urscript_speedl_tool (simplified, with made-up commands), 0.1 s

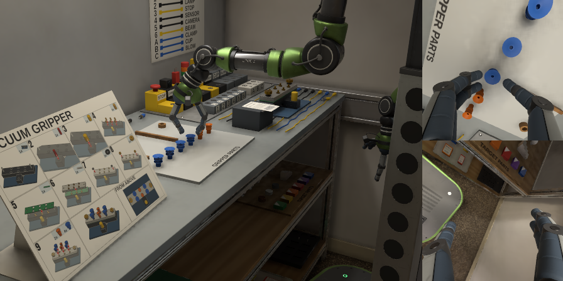R 610 719 1706, -14 87 48, -4 -49 87, 126, tips 0 -75 146, 12 74 147, -12 74 147. L -64 516 1481, 6 100 0, -100 6 3, 35, tips 0 27 146, 12 -26 147, -12 -26 146. Base. Camera 1440, 0 35 94, 100 -1 0

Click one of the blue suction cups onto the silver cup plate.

right: speedl(in_tool([0.000, 0.000, 0.000, 0.00, 0.00, 0.00]), a=5)
right: rq_move(0)
right: set_thumb([0.000, 0.000, 0.000])
right: set_index([0.000, 0.000, 0.000])
right: set_middle([0.000, 0.000, 0.000])
left: speedl(in_tool([0.000, 0.004, 0.028, 0.00, 0.00, 0.00]), a=5)
left: rq_move(183)
left: set_thumb([0.000, 0.000, 0.000])
left: set_index([0.000, 0.000, 0.000])
left: set_middle([0.000, 0.000, 0.000])
set_base([0.000, 0.000, 0.00])
